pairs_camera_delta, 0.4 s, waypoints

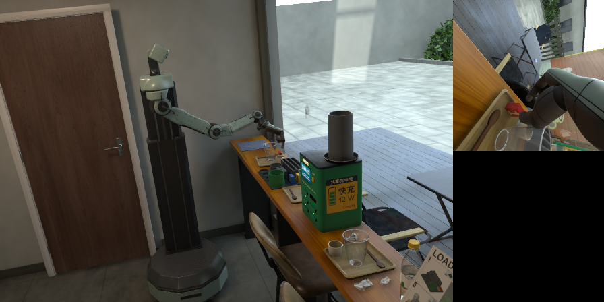R 362 -32 2580, 11 95 -29, 99 -11 2, 16, tips 19 32 148, 20 81 151, 8 53 90, -14 49 79. Base. Camera 881, -11 -95 -31

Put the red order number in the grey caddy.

position x=+4 y=+38 z=-13 rotation rx=+0.2 ry=+0.1 rz=-0.2 grip=+1 thumb thumb_x=+0 thumb_y=+1 thumb_z=+0 index index_x=+0 index_y=+0 index_z=+0 middle middle_x=+0 middle_y=+0 middle_z=+0 ring ring_x=+0 ring_y=+0 ring_z=+0 | base forward=+0 left=+0 turn_left=+0.0
